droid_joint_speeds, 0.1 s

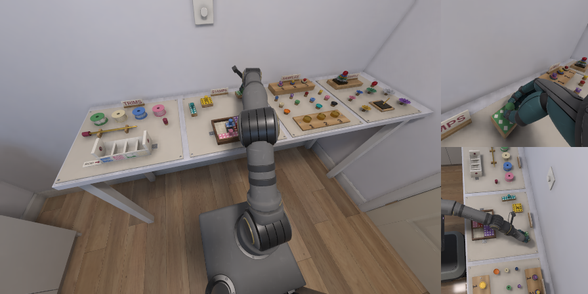R joints -3 34 -25 71 11 27 55, 683 -150 53, 53 28 -80, 47 -88 0, 12, tips 13 28 104, 18 52 105, 4 52 105. Torso joints 316. Camera 13 140 475, 60 -15 -79, -25 -97 0

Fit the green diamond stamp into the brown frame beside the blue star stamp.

[0.61, -0.56, 0.79, 0.56, 0.50, -0.02, -1.25, 1.00, 0.000, 0.000, 0.000, 0.000, 0.000, 0.000, 0.000, 0.000, 0.000, 0.000]
